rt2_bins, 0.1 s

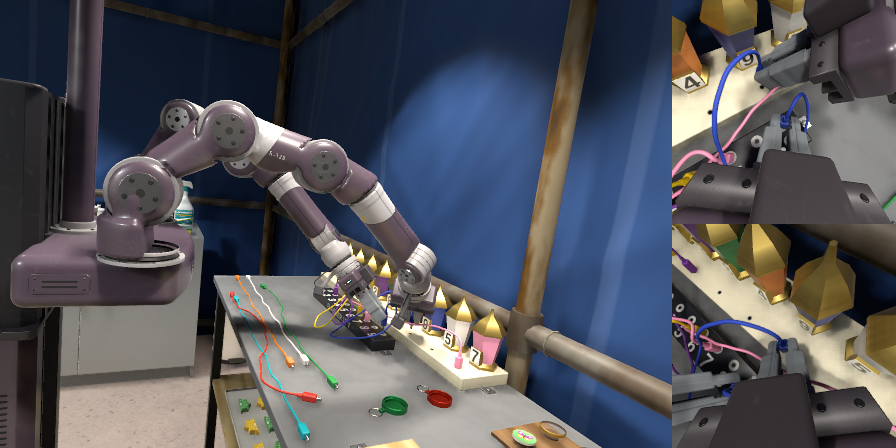R 651 -128 904, 44 53 -72, 76 -65 -1, 11. L 576 -103 903, 54 -45 -71, -64 -76 0, 11. Base. Camera 81 -902 1223, 40 91 -12, 91 -39 12

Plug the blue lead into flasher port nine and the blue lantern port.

0 128 129 126 128 128 128 254 128 128 126 128 128 128 254 128 128 128
